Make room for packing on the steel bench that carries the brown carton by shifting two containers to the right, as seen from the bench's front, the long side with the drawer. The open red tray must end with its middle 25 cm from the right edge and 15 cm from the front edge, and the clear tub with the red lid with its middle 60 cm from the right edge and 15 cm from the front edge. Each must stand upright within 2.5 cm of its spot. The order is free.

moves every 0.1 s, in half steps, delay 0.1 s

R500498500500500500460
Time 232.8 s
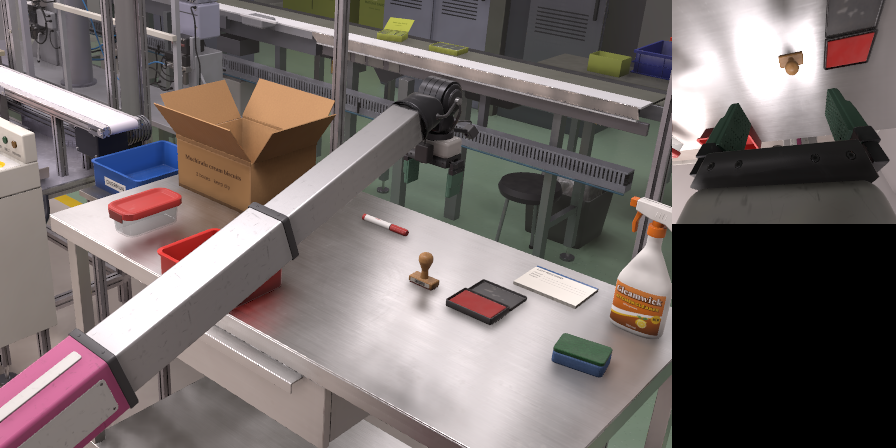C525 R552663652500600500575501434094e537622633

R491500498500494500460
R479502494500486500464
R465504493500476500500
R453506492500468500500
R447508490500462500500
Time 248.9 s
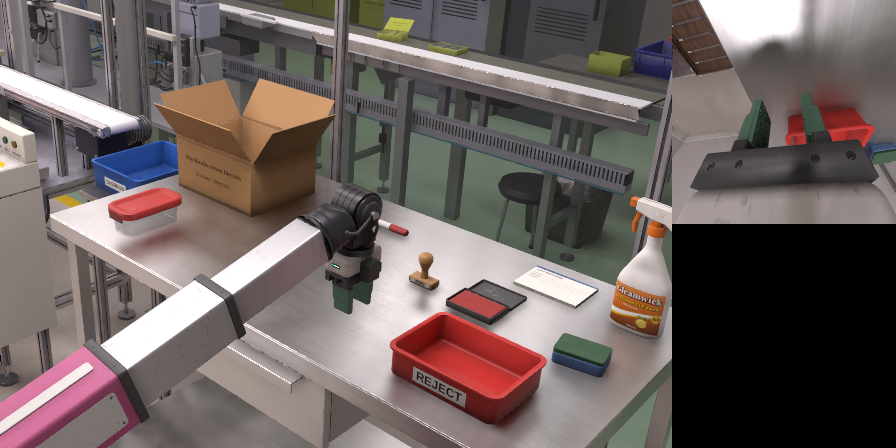C525 R508694586500600500566500575040e491652569

R420498580
R420498580
R419498579
R419498579
R419498579
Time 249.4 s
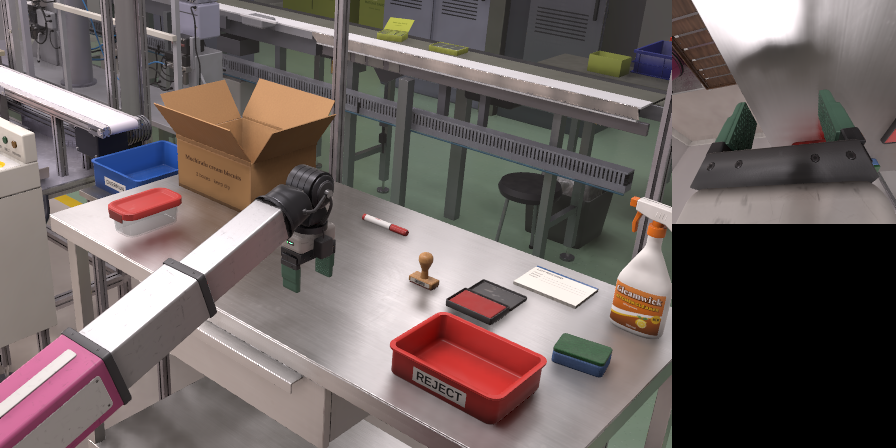C525 R484694610500600500566500575078e472652588

R422498578
R422498578
R420498580
R419498579
R420498577
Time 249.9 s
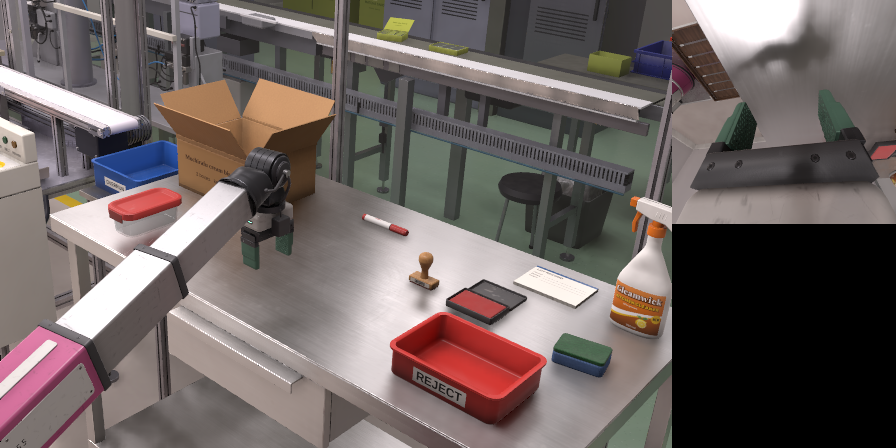C525 R465694629500600500566500575078e454652607

R422498578
R420498580
R420498580
R420500577
R420500577
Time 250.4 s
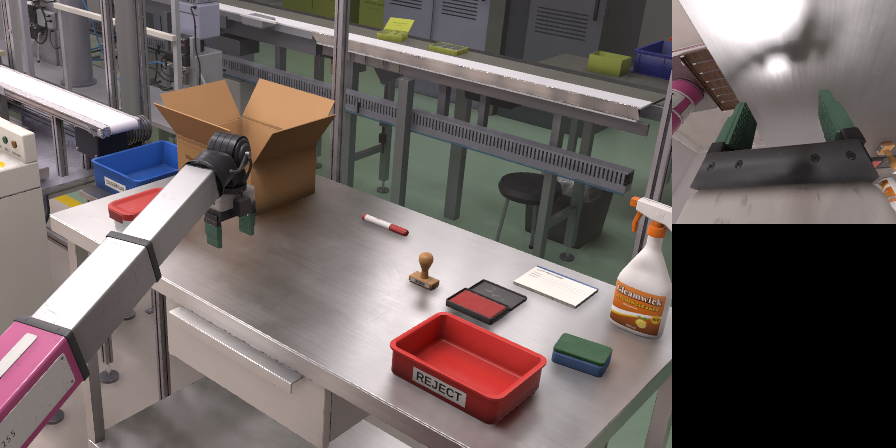C525 R442694652500600500566500575078e436652627

R420498577
R422498578
R422498578
R422498578
R420496577
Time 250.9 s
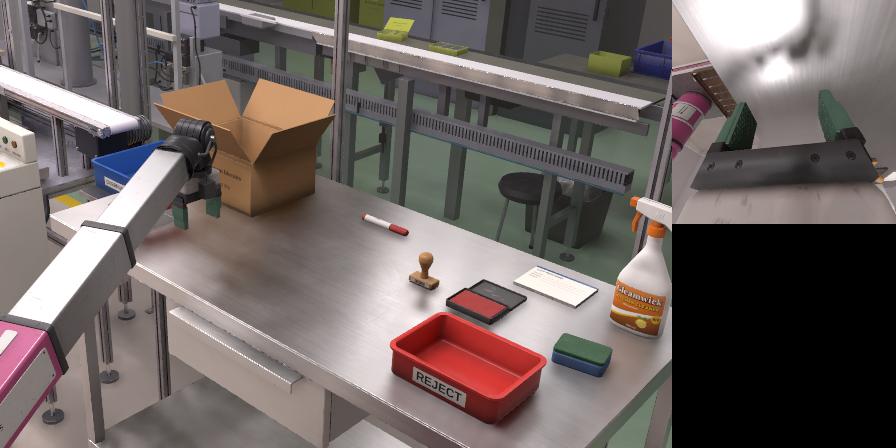C525 R421694673500600500566500575078e417651647

R419496579
R420496577
R422498578
R422498578
R422498578
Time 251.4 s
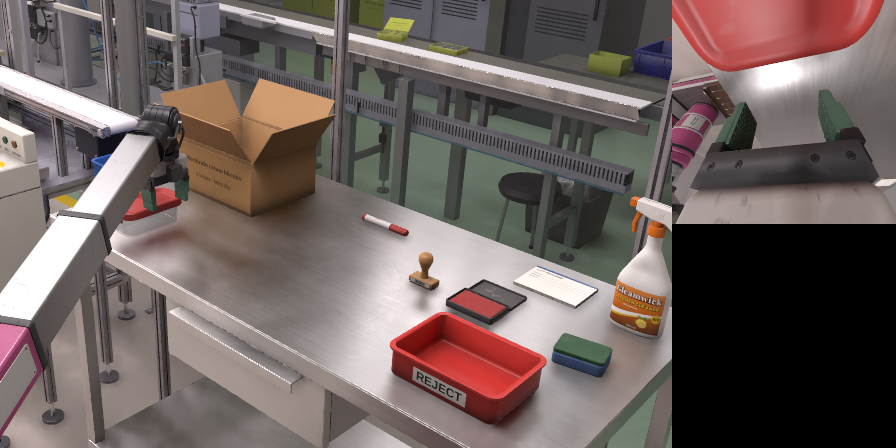C525 R402694692500600500566500575078e399651667

R420498577
R422498574
R429496569
R444496556
R462496539
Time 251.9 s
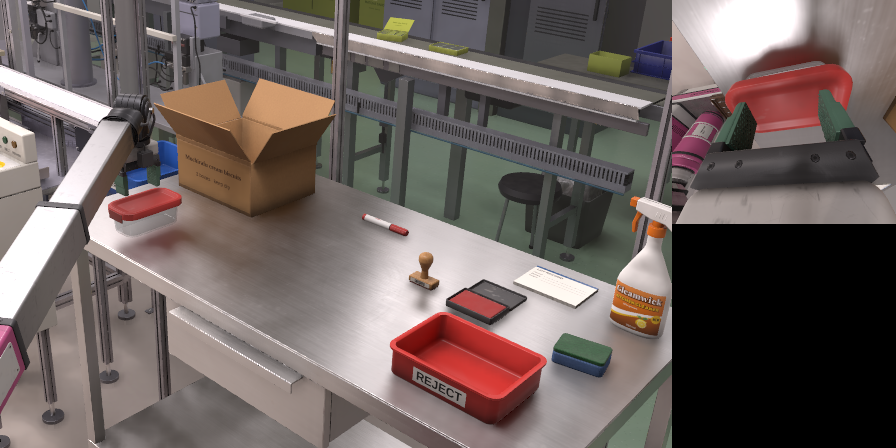C525 R382694712500600500567500575078e382650686

R480496520
hold
hold
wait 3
R504496498
hold
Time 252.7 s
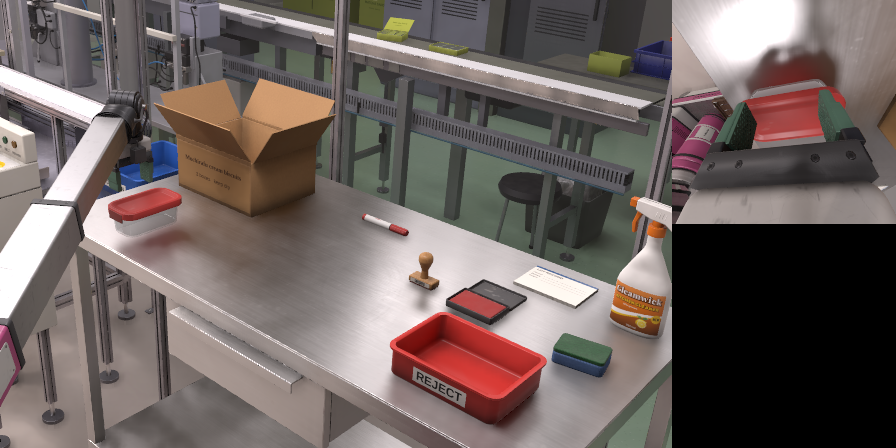C525 R380694713500600500566500575078e380650689

hold
hold
R483502515
R465512529500498500500
R465530529
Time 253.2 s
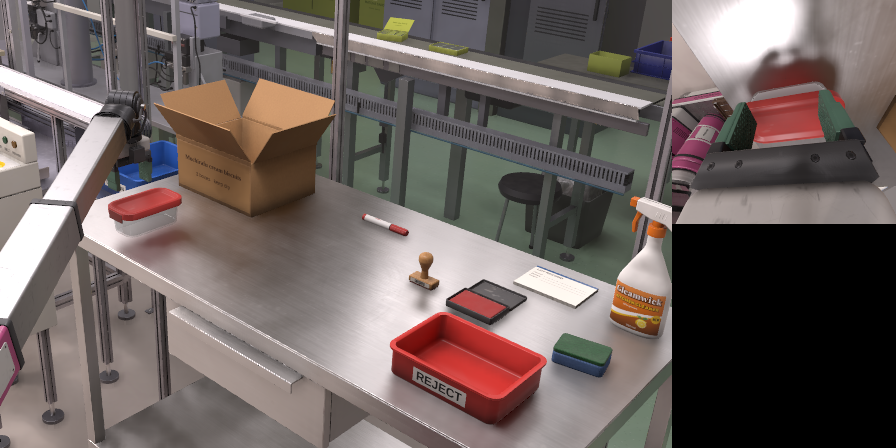C525 R377695716500600500566500575078e376651692

R481546515
R491552505
R497544500
R501524498
hold
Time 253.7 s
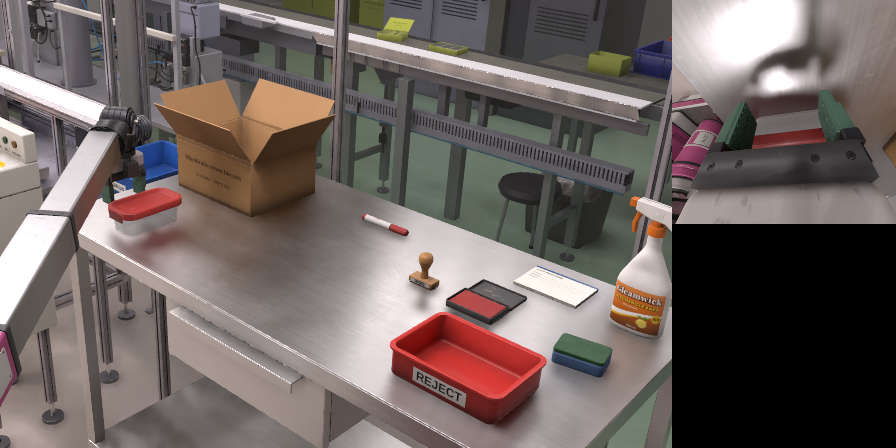C525 R374706719500600500566500575078e374662694

hold
hold
R513498490
R526498480
R541496466
R553496458
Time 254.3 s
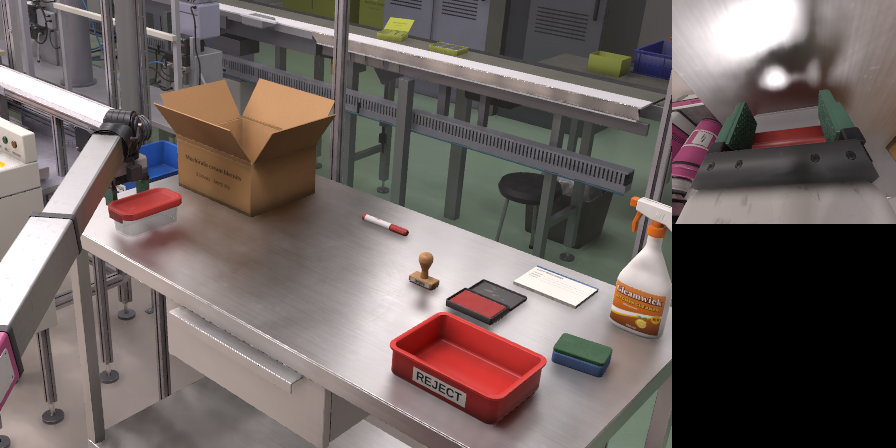C525 R378707715500600500566500575078e378662690

R569498447
R575498442
R578496439500502500500
R579496437
R579498437
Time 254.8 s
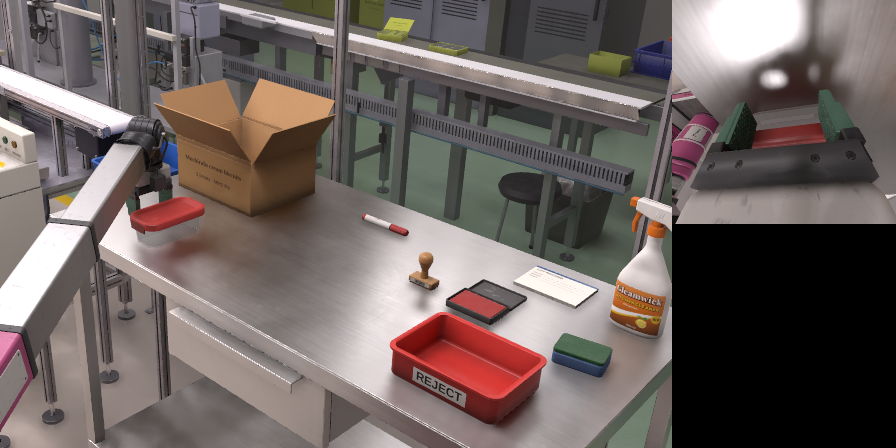C525 R397707700500600500566500575078e395662675

R581498438
R578496439
R578496439
R579498437
R579498437
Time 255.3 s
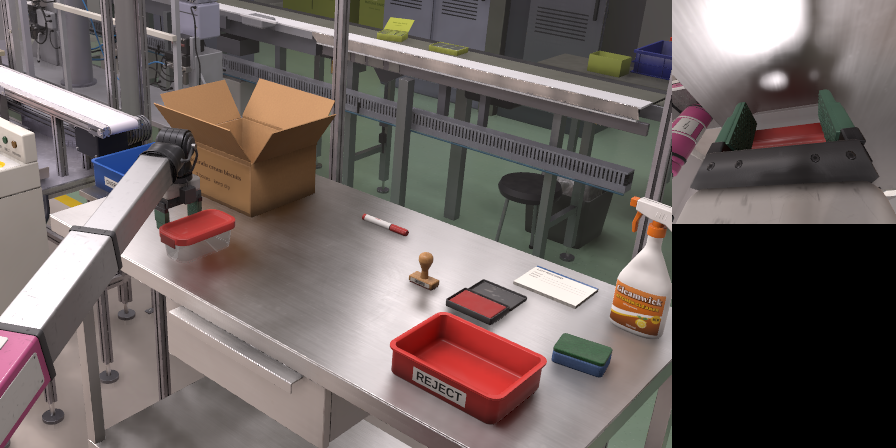C525 R417707684500600501566500575078e412662659

R579498437498500499500
R578498439
R578498439
R578498439
R578498439
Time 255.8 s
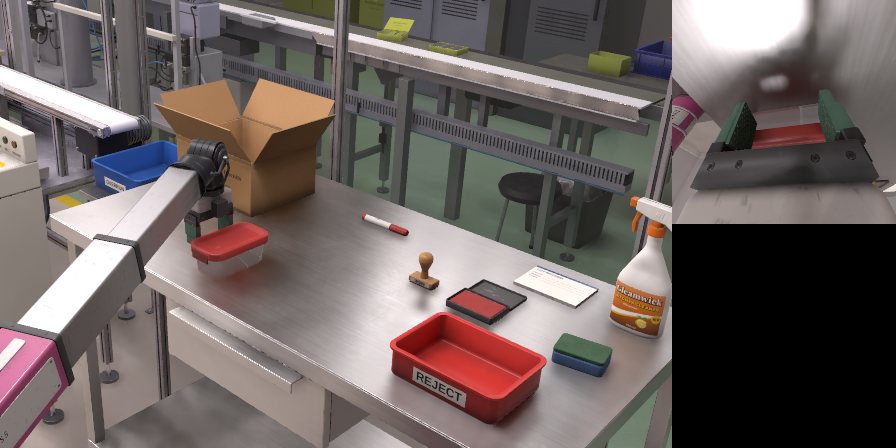C525 R437706667500600500566500575078e430663644

R579498437
R578498439
R578498439
R578498439
R578498439
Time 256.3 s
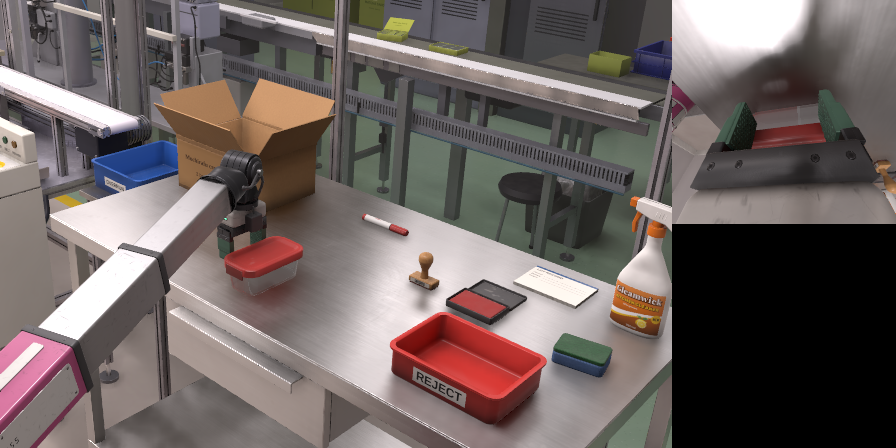C525 R457706651500600500566500575078e448663628

R578498439
R578498439
R578498439
R575498442
R562498452
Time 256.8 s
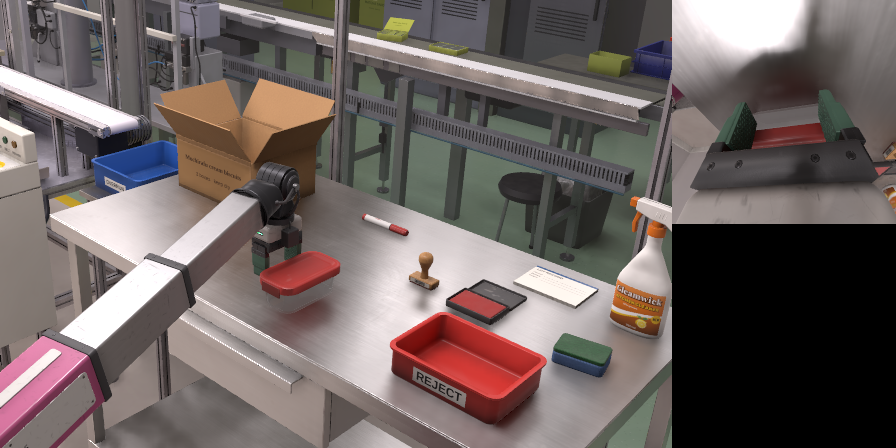C525 R477706635500600500566500575078e465663613

R545498464
R525498481
R509498492
R501498498
hold
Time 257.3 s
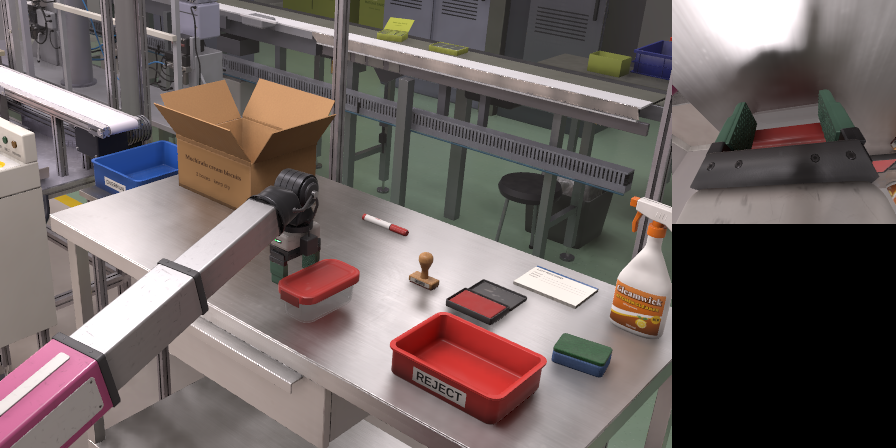C525 R483706630500600500566500575078e470663609

hold
hold
R499500502
hold
hold
R500498500
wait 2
R491484508
R483466515
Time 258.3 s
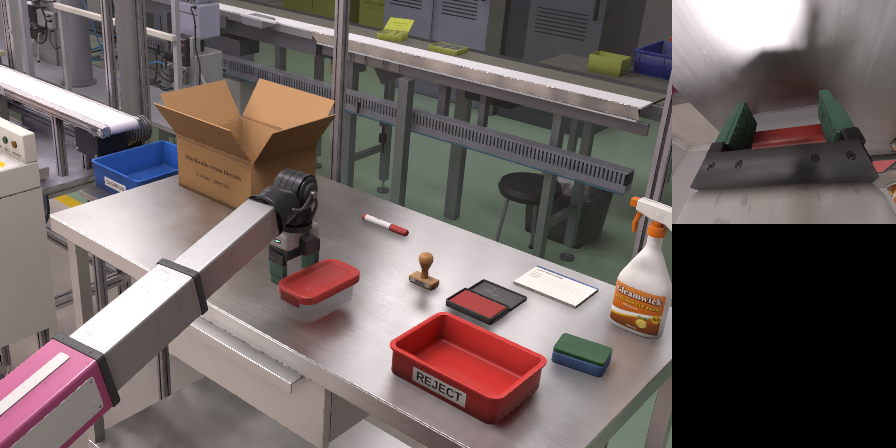C525 R483706630500600500566500575078e469662610

R483442515
R490426510
R492422507
R495426504
R498442503
